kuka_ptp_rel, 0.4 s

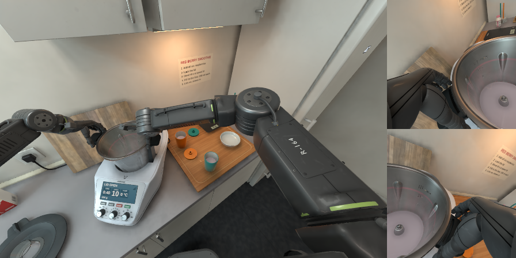R joints 96 2 -103 87 59 -70 108, 541 131 287, 0 25 -97, 99 -14 -3, 79, tips 11 -7 104, 17 85 105, 3 85 105, -11 85 102, -23 82 89. L joints 65 68 -62 88 88 -58 12, 574 359 289, -7 -24 -97, -99 15 4, 79, tips 12 7 104, 17 -84 105, 3 -85 105, -11 -85 102, -24 -85 88. Torso joints 941. Base. Head -7 43. Camera 138 -7 706, 72 -9 -68, -12 -99 0

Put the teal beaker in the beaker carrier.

R: PTP_REL {A1 7.09, A2 3.73, A3 -0.04, A4 3.93, A5 5.14, A6 0.47, A7 -2.42}
R: GRIP(78.2)
R: SET_thumb({thumb_x 1.2, thumb_y 0.3, thumb_z -0.1})
R: SET_index({index_x 1.0, index_y -0.3, index_z 0.1})
L: PTP_REL {A1 4.87, A2 -0.27, A3 2.12, A4 -0.28, A5 0.88, A6 -6.71, A7 0.72}
L: GRIP(77.9)
L: SET_index({index_x 1.0, index_y -0.1, index_z 0.0})
SET_torso({t1 -1.0})
